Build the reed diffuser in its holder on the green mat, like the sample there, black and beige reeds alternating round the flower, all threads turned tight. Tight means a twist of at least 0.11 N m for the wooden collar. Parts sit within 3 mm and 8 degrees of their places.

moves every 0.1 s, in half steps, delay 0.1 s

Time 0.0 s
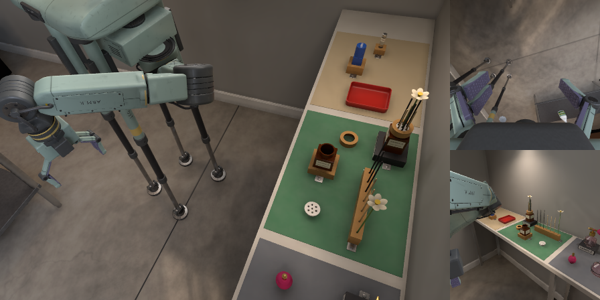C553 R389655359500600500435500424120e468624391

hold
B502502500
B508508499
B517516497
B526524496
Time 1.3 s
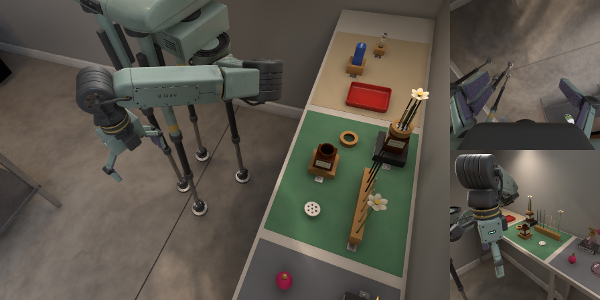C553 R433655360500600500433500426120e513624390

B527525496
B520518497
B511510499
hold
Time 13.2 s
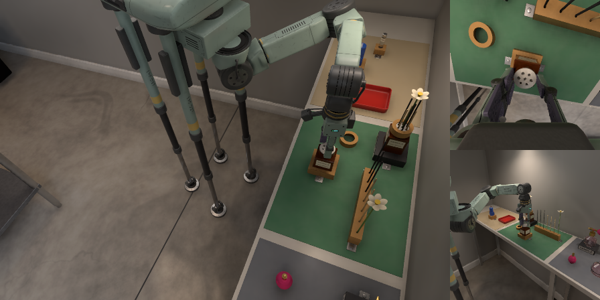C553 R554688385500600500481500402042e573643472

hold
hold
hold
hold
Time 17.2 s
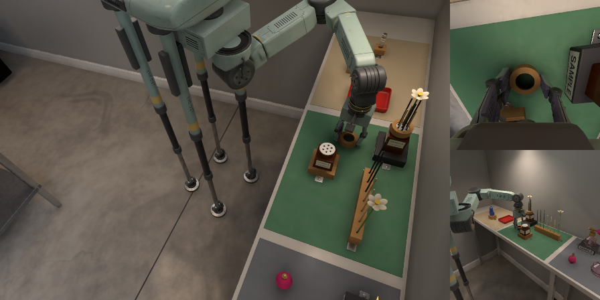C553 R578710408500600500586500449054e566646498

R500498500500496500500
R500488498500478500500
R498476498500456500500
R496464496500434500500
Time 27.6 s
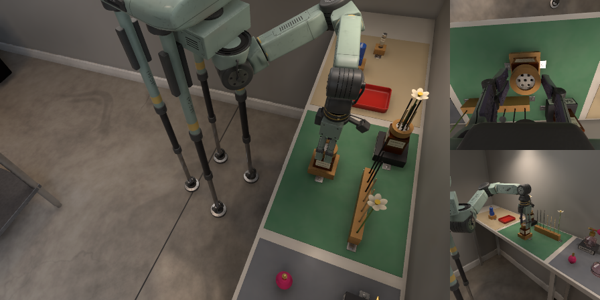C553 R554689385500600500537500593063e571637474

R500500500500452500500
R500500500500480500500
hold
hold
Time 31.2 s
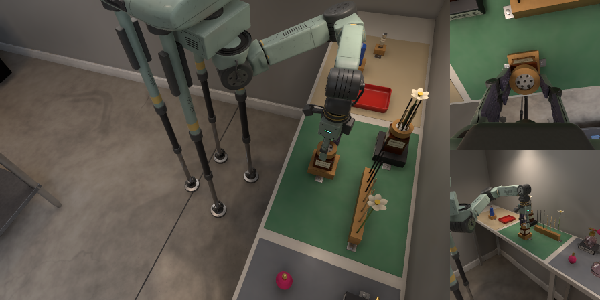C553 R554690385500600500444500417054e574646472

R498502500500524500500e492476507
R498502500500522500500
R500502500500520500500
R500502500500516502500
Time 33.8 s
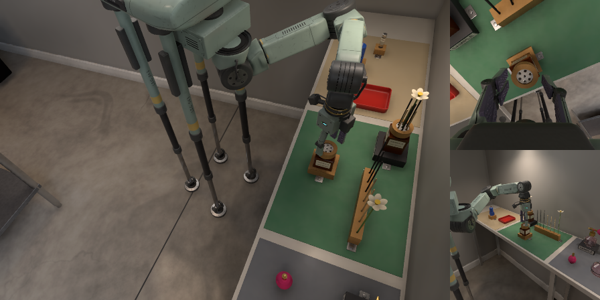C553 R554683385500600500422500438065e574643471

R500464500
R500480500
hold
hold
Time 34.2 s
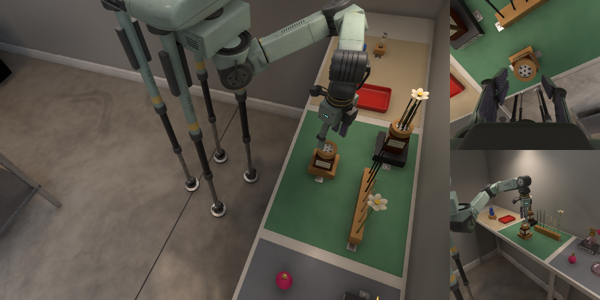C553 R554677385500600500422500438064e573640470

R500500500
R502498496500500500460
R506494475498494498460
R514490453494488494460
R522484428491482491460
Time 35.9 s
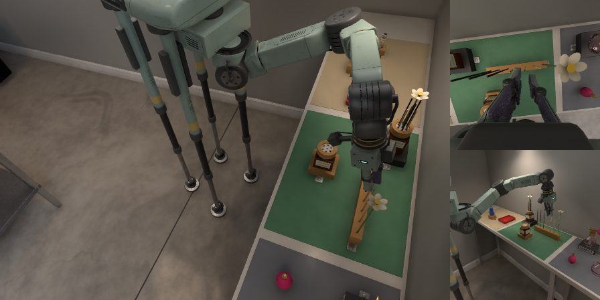C553 R567667344521597487449499414015e567631438

R504518498498500500500
R508534495
R510542495
R508536495
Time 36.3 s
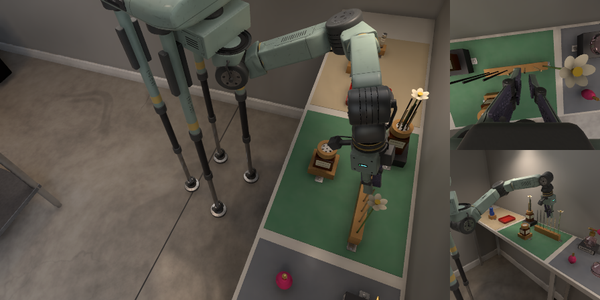C553 R568673343521597486449498414015e569633439

R504522498
R502508500
hold
R500500500
R500500500500500500486
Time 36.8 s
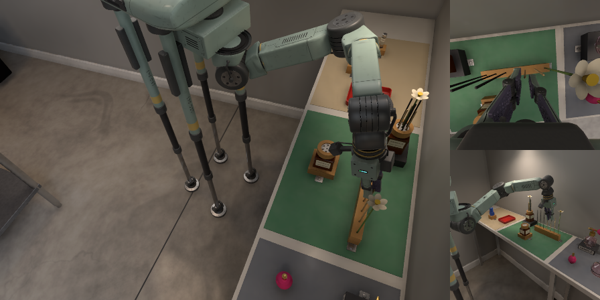C553 R569675343521597486449498414015e569635439

hold
hold
hold
hold
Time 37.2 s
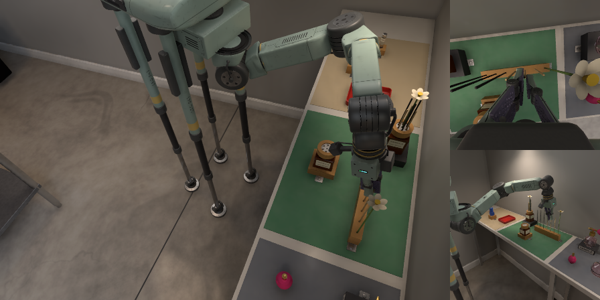C553 R569676343521597486449498414004e569635439

hold
R500496500
R500476500
R500450500
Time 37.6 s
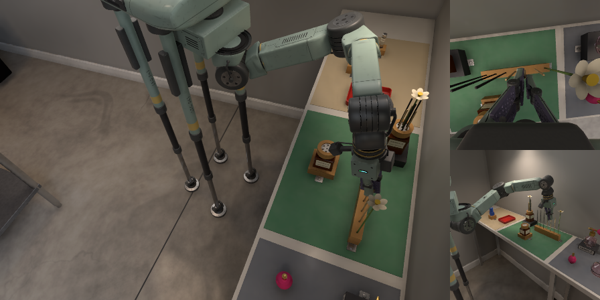C553 R569675343521597486449498414003e569634439

R500426502
R498416506
R492418525
R484430547500500498500
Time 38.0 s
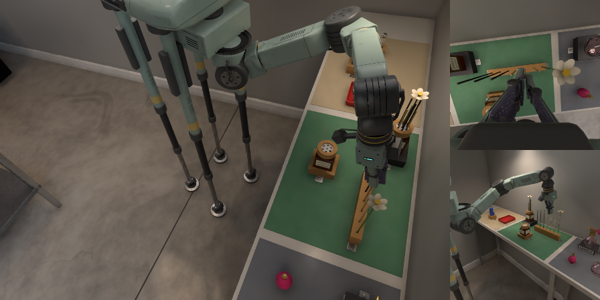C553 R569662343521597486449498414003e566629438

R474444572
R467456589
R464460597502500500500
R464466599
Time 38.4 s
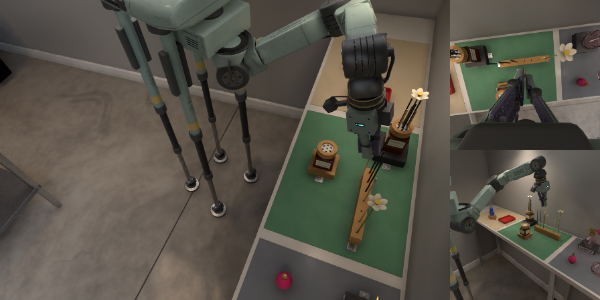C553 R564649356522596485449498414003e565623449

R466478597
R467490593504500500500
R474500578
R479502562
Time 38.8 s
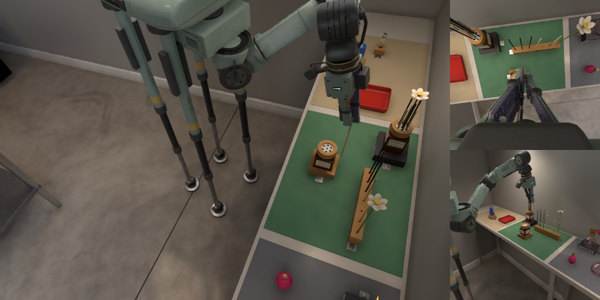C553 R557644376523596485449499414003e564621465

R487504537
hold
hold
hold
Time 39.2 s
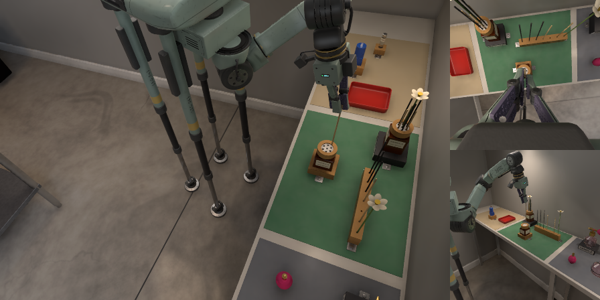C553 R554645384523596486449500414003e564622471

R500510500
R500522500
R502534498
R502538498
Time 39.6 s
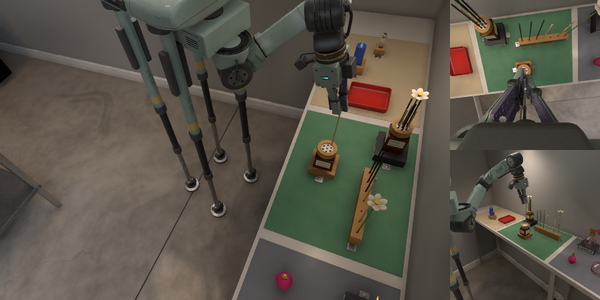C553 R553647384523596487449500414003e565623472

R500540500
R500542500
R500556500
R500566500
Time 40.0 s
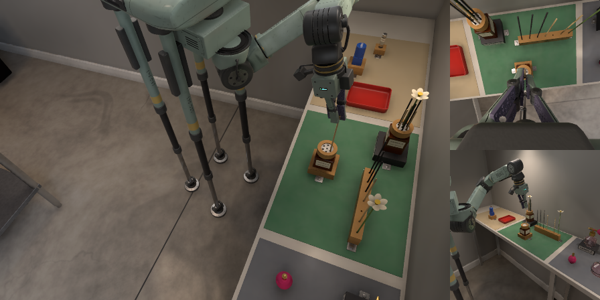C553 R554655384523596486449500414003e567627473

R500570500
R502566500
R502552500
R500532500
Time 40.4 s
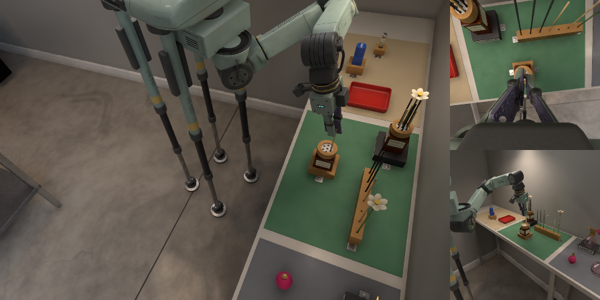C553 R554670384523596487449500414003e570634475

R498514500
hold
R500500500
hold
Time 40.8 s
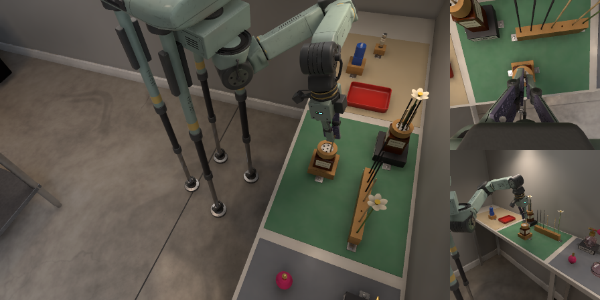C553 R554673384523596486449500414003e570635475

R500500500500500500510
R500500500500500500508
hold
hold
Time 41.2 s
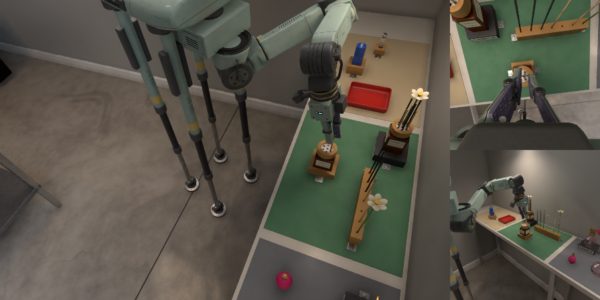C553 R554673384523596486449500414014e570635475

hold
hold
R500480500500496500500
R500460500500492500500
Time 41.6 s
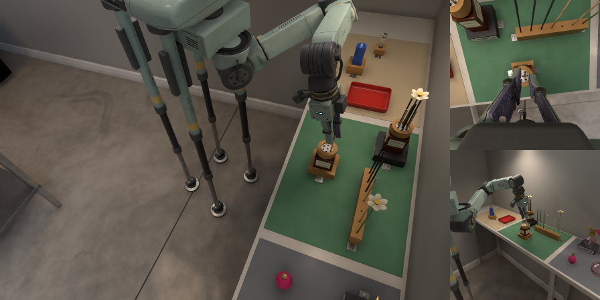C553 R554673384523596486449500414014e570635475

R503446492500486502500
R510448477500482502500
R520468454500476500500
R531492431500470500500
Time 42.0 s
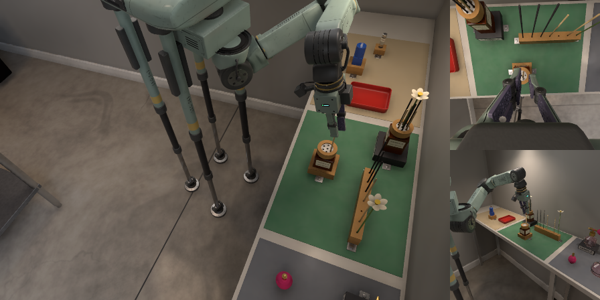C553 R555663381523597489458499409014e568629472

R535508415500468500500
R541514408498468500500e504510403
R541516406498468500500e506522399
R541518408498468502500
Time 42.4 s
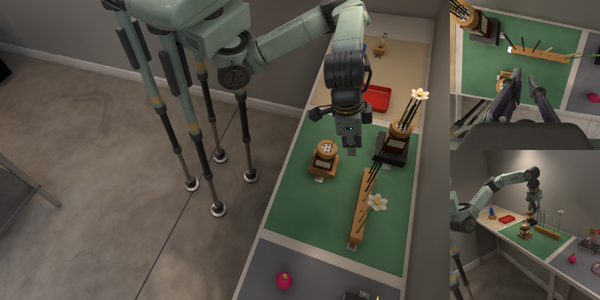C553 R564665362524597495483500402014e568628450

R534514421498472500500
R525512438498478498500
R515508465498488498500
hold
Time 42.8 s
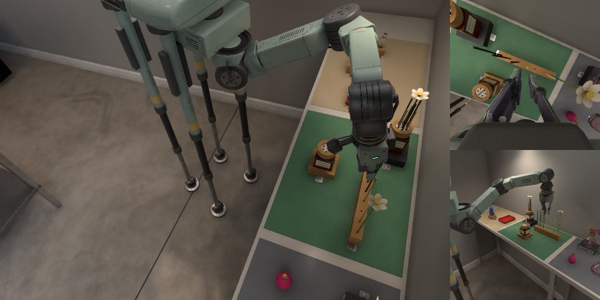C553 R569667349524597499498500400014e566628438

hold
hold
R504516498
R510534497
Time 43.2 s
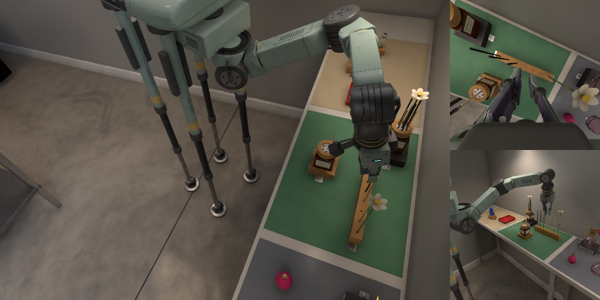C553 R570667349524597498498499400014e566629437

R514544499
R512538501
R506522502
R502508500
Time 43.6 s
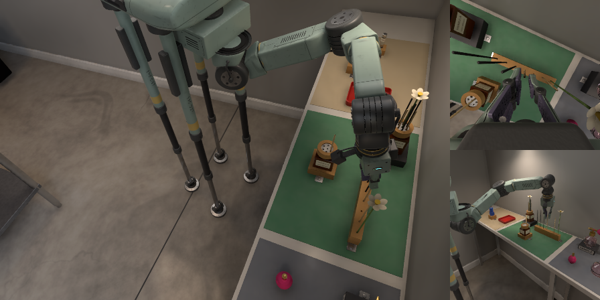C553 R572675349524597498498499400014e568632438

hold
hold
R500500500500500502486
hold
R500500500500500500500
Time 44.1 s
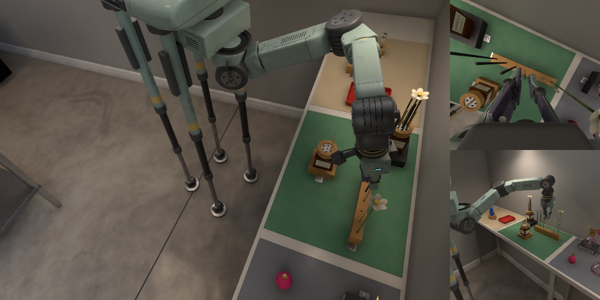C553 R572676348524597498498499400014e568633438

hold
hold
hold
hold
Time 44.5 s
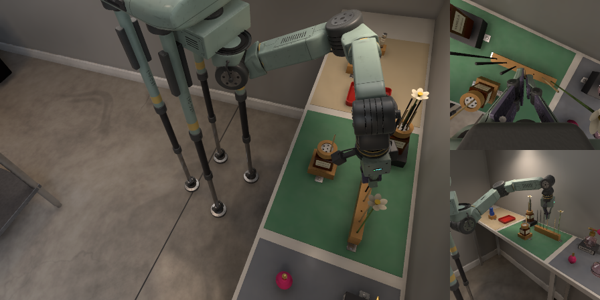C553 R572676348524597498498499400003e568633438

hold
R500496500
R500476502
R500452502
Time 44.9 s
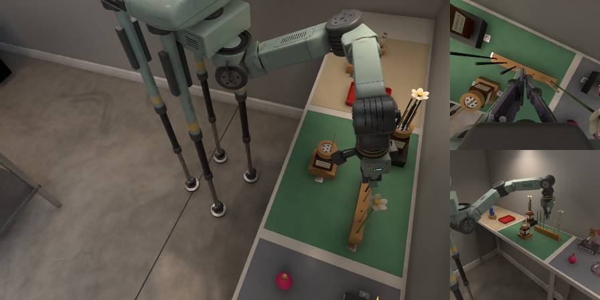C553 R572675348524597498498499400003e568632438

R500426502
R498416504
R490420521500506500500
R475434542500514498500
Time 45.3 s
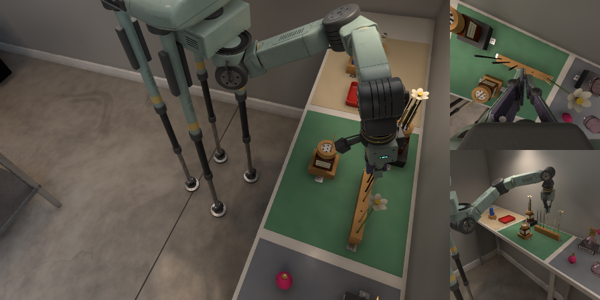C553 R572662349523597498498499400003e565627437

R461450565500522498500
R448460582502528498500
R443466589502532498500
R445472589502530500500
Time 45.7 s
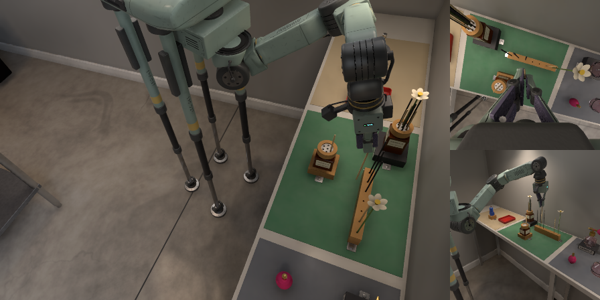C553 R565651361525597494484498401003e564622448

R447484586504526500500
R450494584504522500500
R457500570502516500500
R466504555502512502500
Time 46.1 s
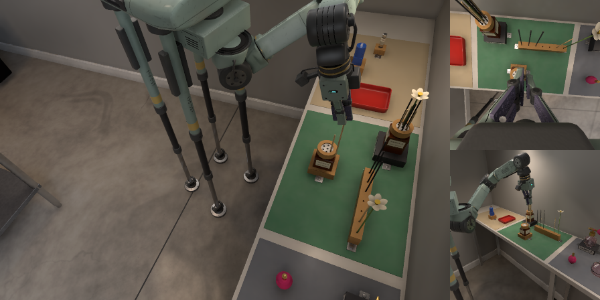C553 R554647379525596490465499406003e565622464

R480504532502506502500
hold
hold
hold
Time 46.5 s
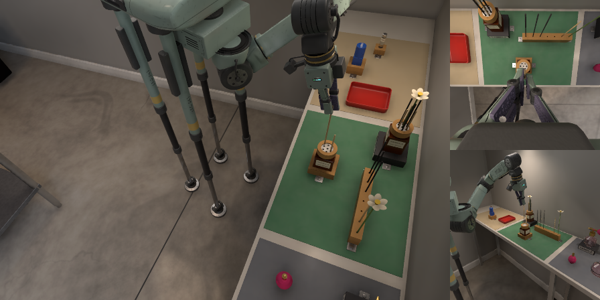C553 R549647386524596489460500408003e565624469

hold
R500512500
R500524500
R502534500
